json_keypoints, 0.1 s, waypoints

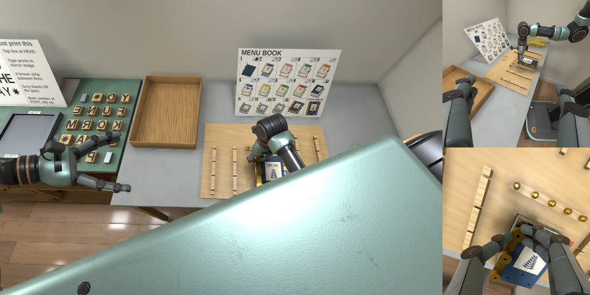R 347 -280 75, 0 0 -100, 7 -100 0, 13, tips 0 -15 144, 12 14 146, -12 16 146. L 381 144 355, 0 -87 -50, -100 0 0, 126, tips 0 75 145, 12 -74 147, -12 -74 147. Base. Camera 111 -22 816, 41 -17 -90, -37 -93 0
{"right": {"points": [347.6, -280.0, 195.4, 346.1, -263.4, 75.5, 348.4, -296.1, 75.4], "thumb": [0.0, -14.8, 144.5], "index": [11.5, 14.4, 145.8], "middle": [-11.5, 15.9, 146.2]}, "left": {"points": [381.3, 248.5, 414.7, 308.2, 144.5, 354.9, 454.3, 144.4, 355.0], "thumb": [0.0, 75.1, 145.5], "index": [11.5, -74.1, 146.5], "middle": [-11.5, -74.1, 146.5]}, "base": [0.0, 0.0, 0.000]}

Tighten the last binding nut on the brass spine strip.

{"right": {"points": [348.1, -280.7, 195.7, 352.2, -270.9, 75.7, 343.4, -289.8, 75.7], "thumb": [0.0, 5.5, 134.6], "index": [11.5, -0.8, 139.6], "middle": [-11.5, -2.3, 138.6]}, "left": {"points": [380.7, 248.5, 415.3, 307.6, 144.7, 355.1, 453.7, 144.7, 355.1], "thumb": [0.0, 75.2, 145.4]}, "base": [0.0, 0.2, 0.001]}
